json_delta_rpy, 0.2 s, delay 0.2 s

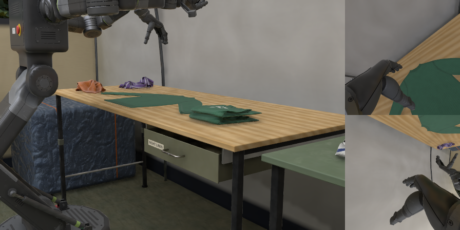R 541 -421 1264, 82 -5 57, 45 68 -59, 96, tips 15 -12 123, 21 106 124, 4 106 125, -13 107 122, -28 104 102. L 567 4 1074, 0 0 -100, -100 0 0, 96, tips 15 12 123, 21 -106 124, 4 -106 125, -13 -107 122, -28 -104 102. Base. Camera -466 -1696 1062, 54 82 -18, 83 -55 0

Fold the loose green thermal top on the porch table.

{"right": {"position": {"x": 7.7, "y": 8.4, "z": -42.7}, "rotation": {"roll": 26.5, "pitch": 10.6, "yaw": 2.6}}}
